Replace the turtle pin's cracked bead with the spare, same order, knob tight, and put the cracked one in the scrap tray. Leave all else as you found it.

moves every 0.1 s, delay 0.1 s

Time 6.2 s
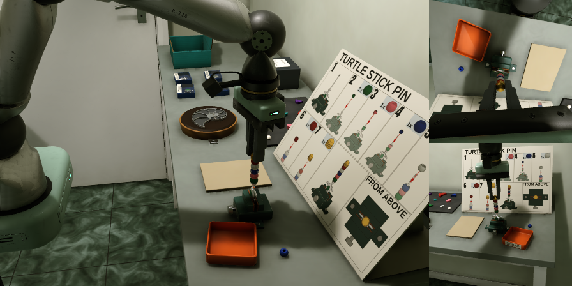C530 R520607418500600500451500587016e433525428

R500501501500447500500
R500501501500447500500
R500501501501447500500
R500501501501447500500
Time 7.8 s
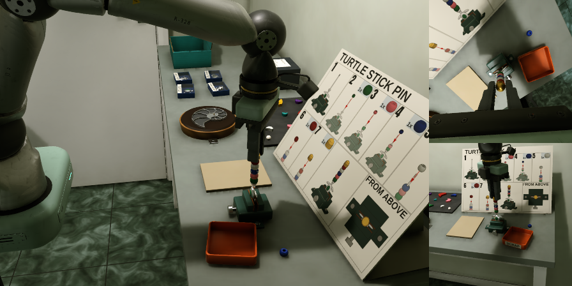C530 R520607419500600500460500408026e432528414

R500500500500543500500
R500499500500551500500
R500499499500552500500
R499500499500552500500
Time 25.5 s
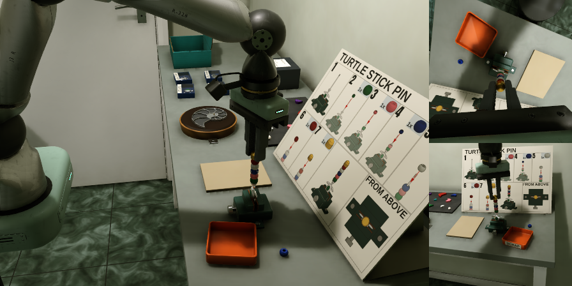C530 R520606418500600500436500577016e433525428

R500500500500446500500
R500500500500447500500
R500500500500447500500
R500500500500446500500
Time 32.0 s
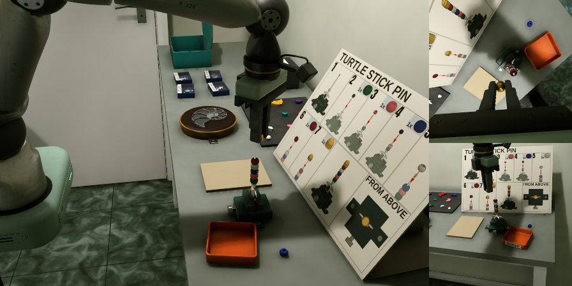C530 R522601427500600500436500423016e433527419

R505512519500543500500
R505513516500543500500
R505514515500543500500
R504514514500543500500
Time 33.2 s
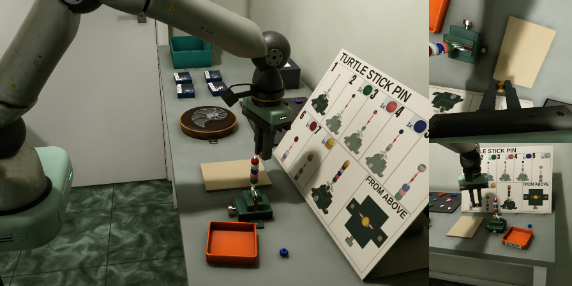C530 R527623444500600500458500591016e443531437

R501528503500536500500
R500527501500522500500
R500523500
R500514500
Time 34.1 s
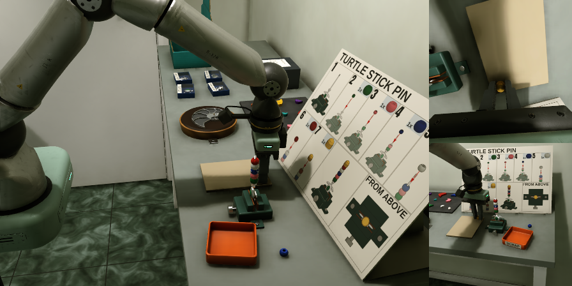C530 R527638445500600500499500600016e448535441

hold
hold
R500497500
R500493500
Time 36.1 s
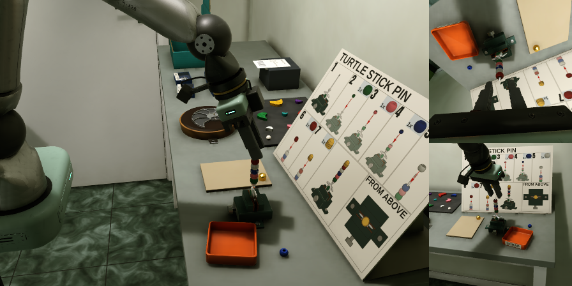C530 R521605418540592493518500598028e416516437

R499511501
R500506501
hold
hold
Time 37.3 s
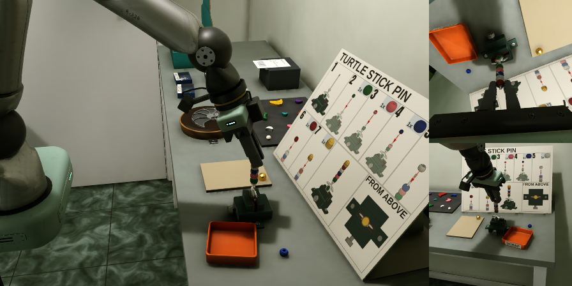C530 R522609418539592493518500598015e418517437

R500499500
R500493500
R500486500
R500481500
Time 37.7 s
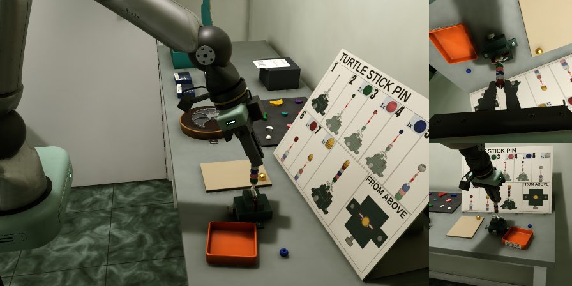C530 R521608418539592493518500598015e417517437

R500479502
R498486513501499500500
R497496525500498500500
R497510534500496500500
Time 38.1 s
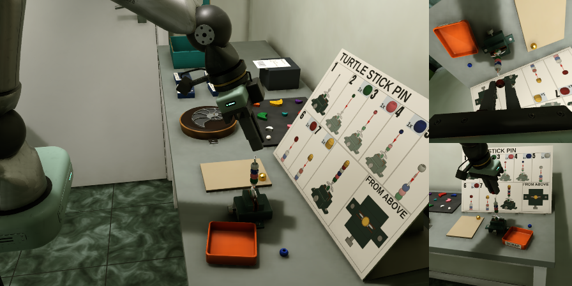C530 R521600420539592493517500599015e414516438

R497522537500494500500
R497532534500494501500
R497538530500494501500
R497541522500494500500
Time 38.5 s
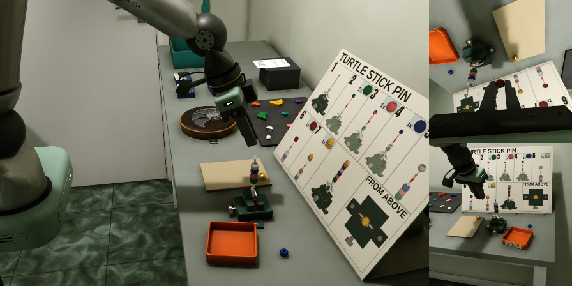C530 R520609436539592496510500600015e415516441

R498541515500494500500
R499537509501495500500
R500532505
R499528502500499500500
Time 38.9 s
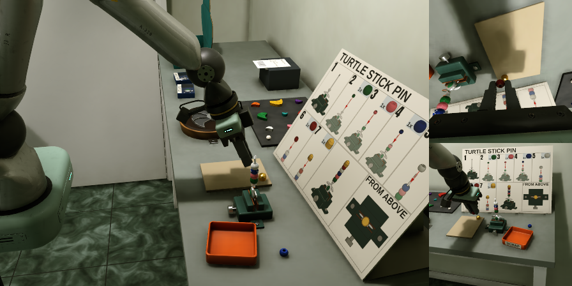C530 R519625443539592499502500600015e423519442

R500524501
R500515500
R500506499
hold
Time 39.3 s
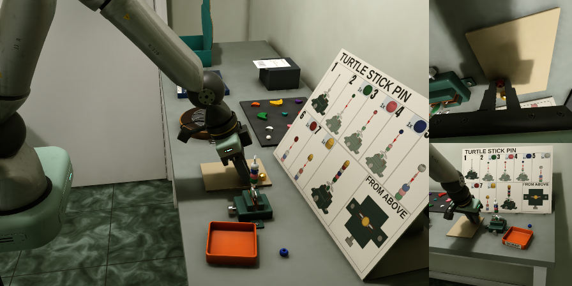C530 R519637444539592500500500600015e429522442

hold
R500501500500500500513
hold
hold
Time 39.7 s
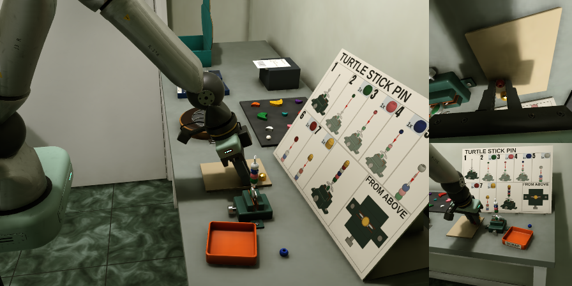C530 R519637444540592500500500600028e429522442

hold
R500500499
R500496499
R500492500e495497496
R500488501
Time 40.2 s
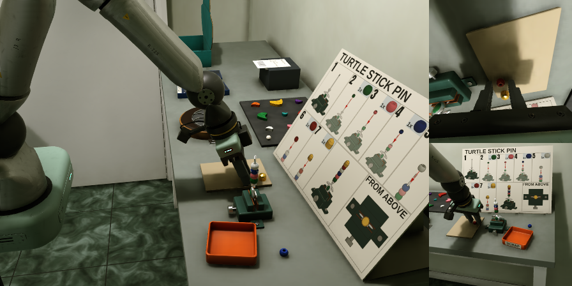C530 R519636443539592500500500600028e429522442

R500484499
R500475499500501500500
R500466497500503500500
R501458492500504500500
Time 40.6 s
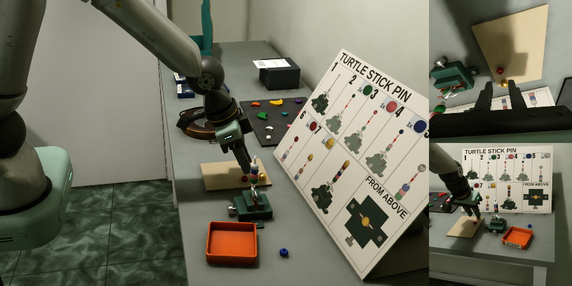C530 R519627443540592500501500600028e424519441

R502454487500505500500
R502455479500506500500
R503460473500506500500
R504468465500506500500
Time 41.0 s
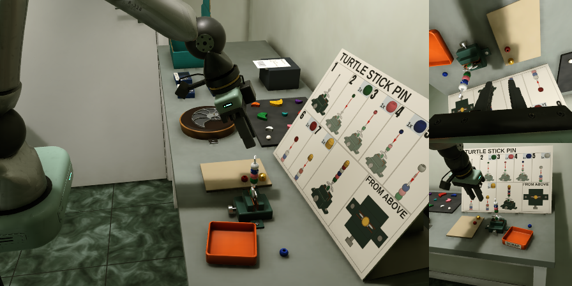C530 R520607436540592496510500600028e415516441

R504478461500506500500
R503495465500505500500
R503510473500503500500
R502519485
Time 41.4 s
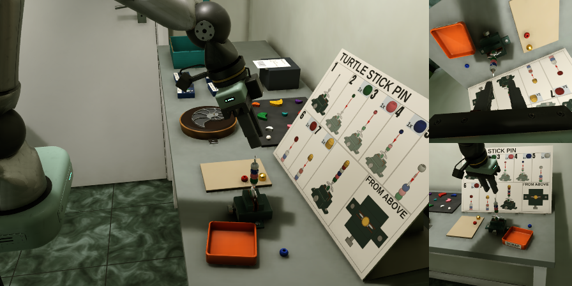C530 R521601420539592493517500598028e414515438

R501523496
R500522501
R500518500
R500511500
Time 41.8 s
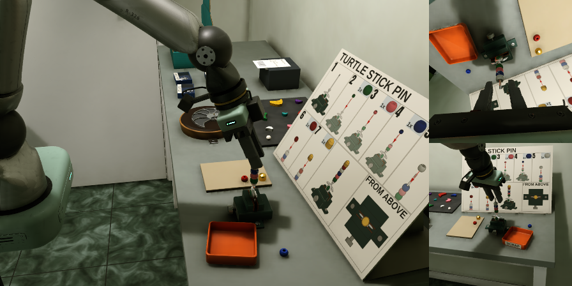C530 R521610418539592493518500598028e418517436

R500505501
hold
hold
R500500500500500500485
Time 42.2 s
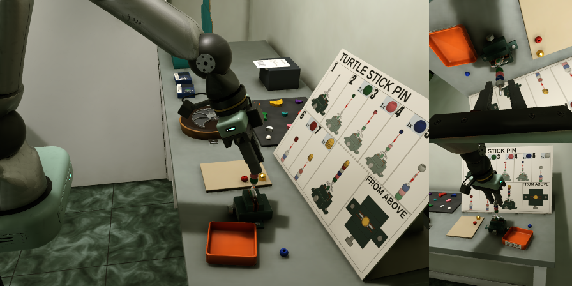C530 R521612418539592493518500598028e419517436

hold
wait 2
R500499500
R500495500
R500489500
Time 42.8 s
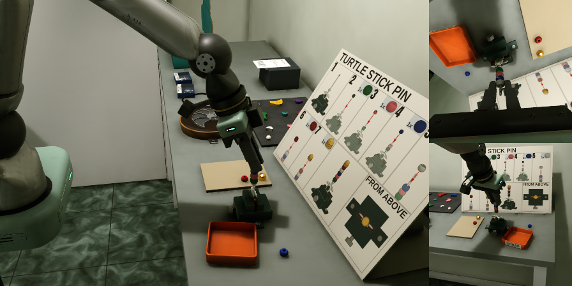C530 R521612418539592493518500598015e419517436

R500484500
R500482500
R500481500
R499482502
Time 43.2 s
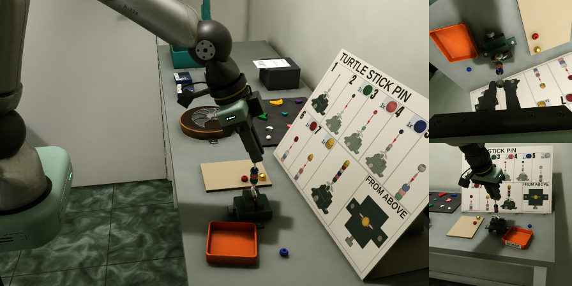C530 R521606418539592493518500598015e416516437

R494488512500499500500
R488497523500498500500
R484509531500496500500
R483522533500495501500
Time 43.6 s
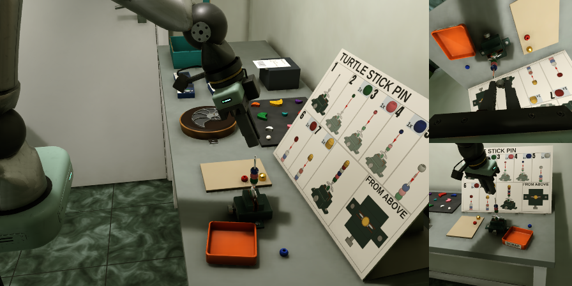C530 R519600423539592494516500599015e412515439

R484531531500495501500
R486537528500494501500
R489541521500494500500
R492542515500495500500
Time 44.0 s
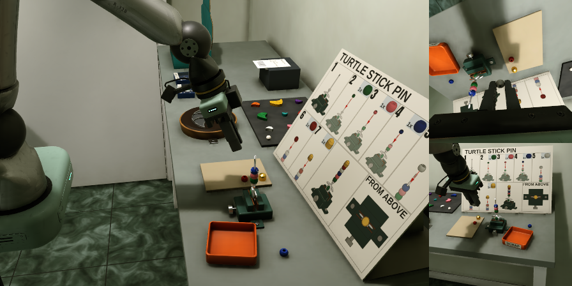C530 R512613437539592497508500600015e410514441

R495538509500496501500
R497533505500497501500
R499528502
R500524500
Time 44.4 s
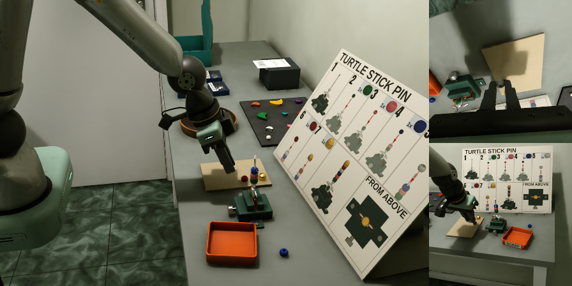C530 R509630442538592499502500600015e418517441

R500515499
R499506500
hold
R500501500
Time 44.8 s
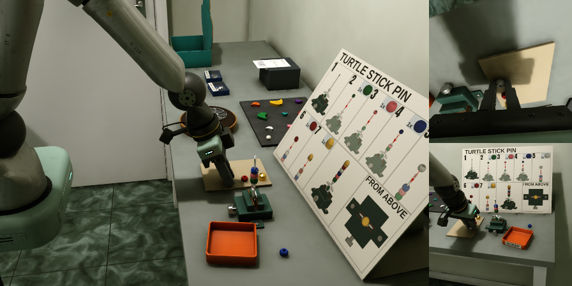C530 R509637442539592499501500600015e423519441

hold
hold
R500501500500500500513
hold
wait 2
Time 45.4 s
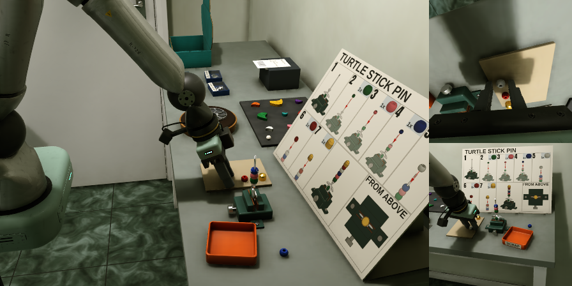C530 R509637442539592499501500600028e423519441

R500498500
R500494500
R500489500
R500487500
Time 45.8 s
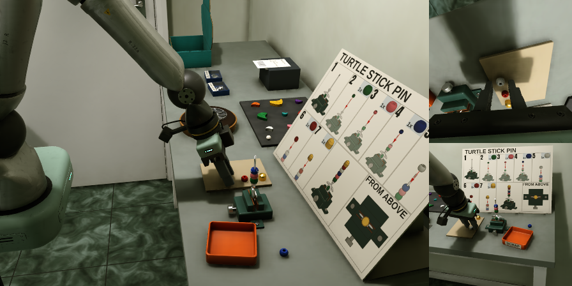C530 R509636442539592499501500600028e422518441

R501481499
R502471498500502500500
R502462495500503500500
R505456490500504499500
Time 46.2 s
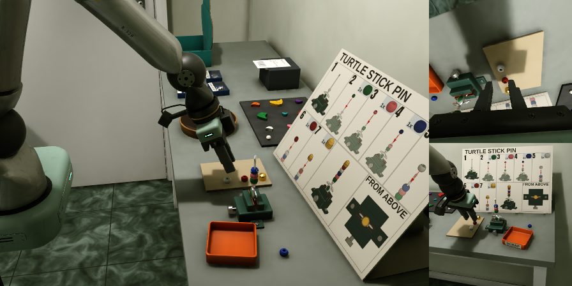C530 R510625441539592499503500600028e416516441

R509456483500506499500
R512459477500506500500
R515465471500506500500
R518473466500506499500
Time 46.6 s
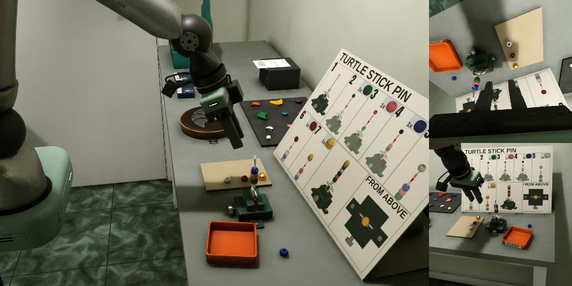C530 R514606433539592495512500599028e409514441

R518486466500504499500
R515501471500503500500
R510514481500502500500
R504524492
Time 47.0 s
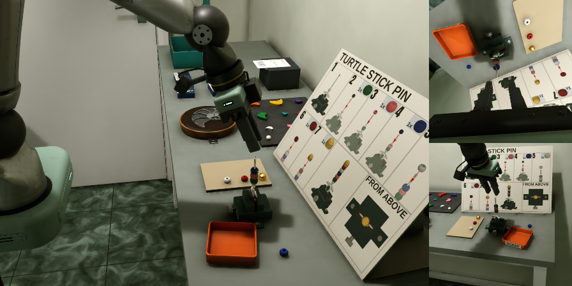C530 R521602419539592493518500598028e414515438

R500528498
R500526500
R500519500
R500510500
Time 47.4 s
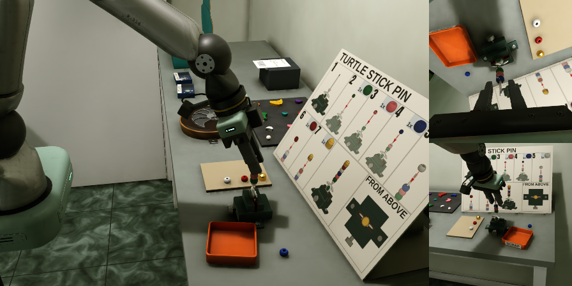C530 R521613418539592493518500598028e419517437

hold
hold
hold
R500500501500500500485
hold
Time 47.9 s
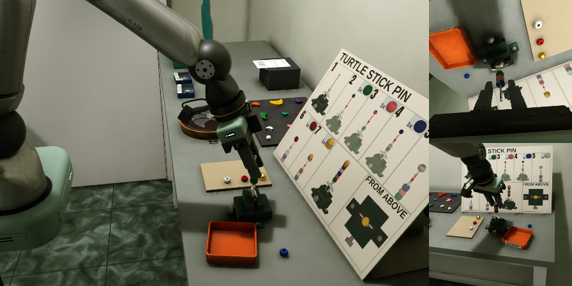C530 R521615418539592493518500598028e420518436

hold
hold
R500496500
R500490500
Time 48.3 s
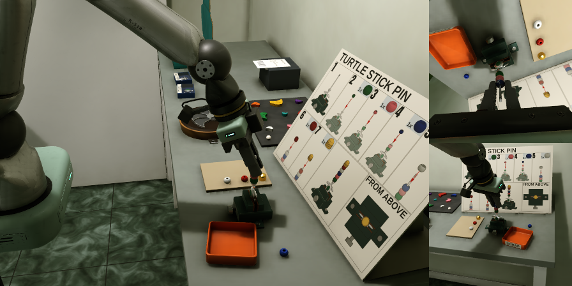C530 R521615418539592493518500598015e420518436

R499484500
R500479500
R500476500500500500497
R500476500
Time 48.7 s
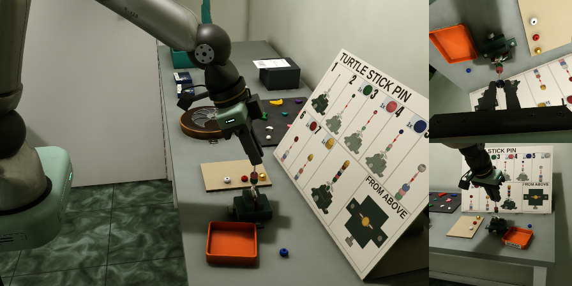C530 R521607418539592493518500598015e417517437

R497481492500501500500
R492491480500503500500
R487503469500504500500
R484516463500506500500
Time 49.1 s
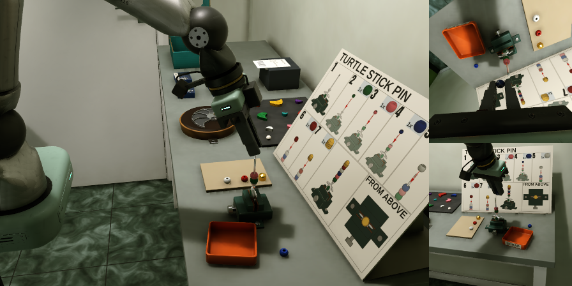C530 R519601412539592492521500598015e413515437

R484528462500507501500
R486537467500507501500
R489540475500507500500
R492540482500507500500
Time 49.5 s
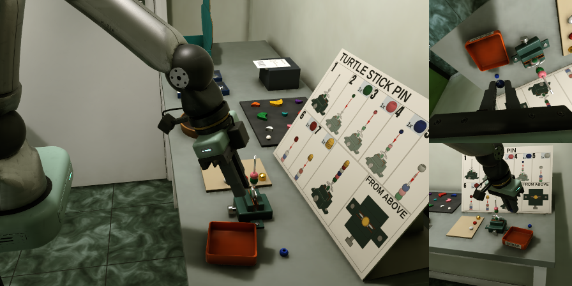C530 R512614397537592488531500595015e415516433

R495536489499505500500
R498529495499503500500
R499518498500502500500
R499509499
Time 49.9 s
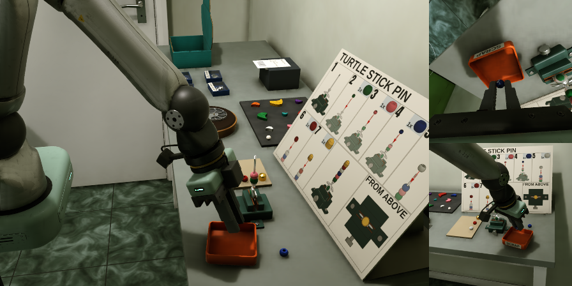C530 R510627393537592485537500593015e422519430

R500503500
hold
hold
hold
R500507500
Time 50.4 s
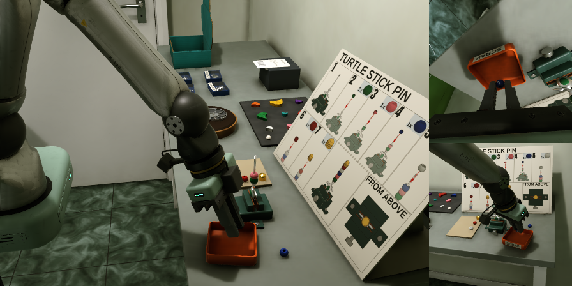C530 R510630392537592485538500593015e424520430

R500514500
R500517500
R499517500
R500512500
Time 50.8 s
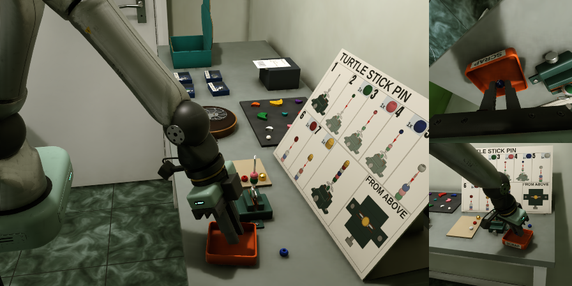C530 R510635392536592485537500593015e426522429

R500506500
hold
hold
R500500500500500500513
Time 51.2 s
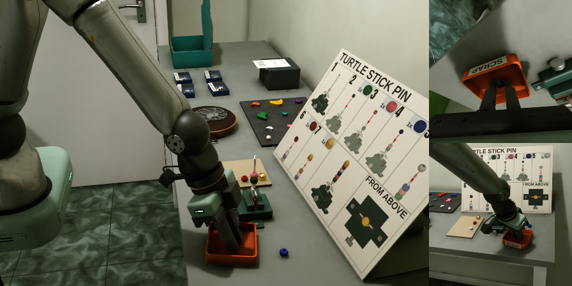C530 R510638392537592485537500593015e428523428

hold
hold
hold
R500499500
R500493500
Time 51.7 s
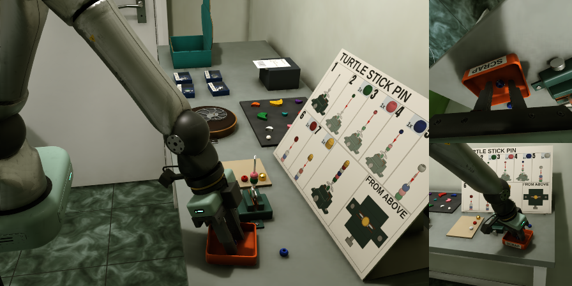C530 R510638392537592485537500593028e428523428

R500487500
R500481500
R502479500
R510480498500500499500e495498499
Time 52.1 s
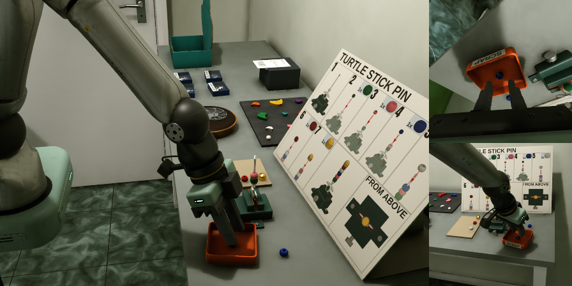C530 R510632392537592485537500593028e425521429

R520485496e504503495
R530494494500499499500
R537501494499498499500
R536507493
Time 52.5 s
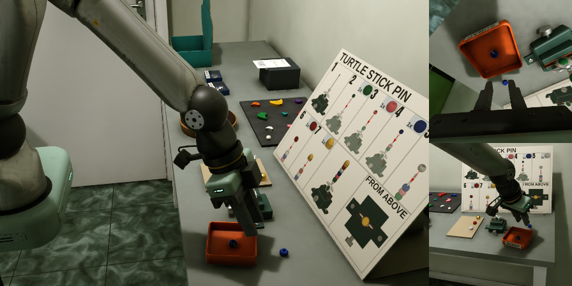C530 R521627390538591485536500593028e427522428

R530510495500499499500
R521513496
R512514498
R506510500
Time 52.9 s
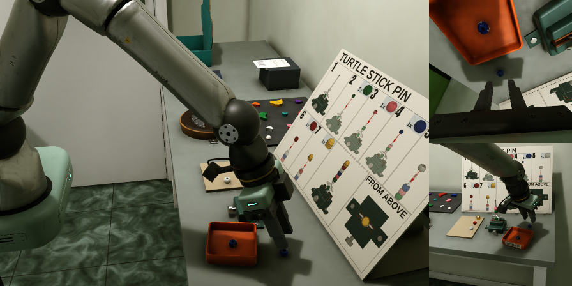C530 R532632388539591486535500594028e438529424

hold
R500501500
hold
hold
hold
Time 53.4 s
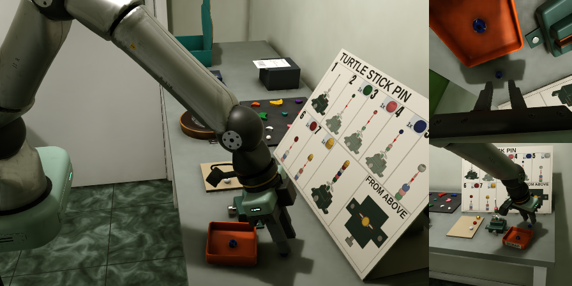C530 R533634388539591486535500594028e440531424

R500505499
R500510498
R500512499
R500511500
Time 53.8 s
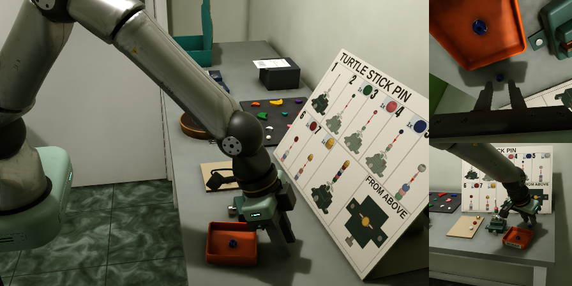C530 R533636388539591486535500594028e441531423

R500508500
R500504500
hold
hold
R500500500500499500485
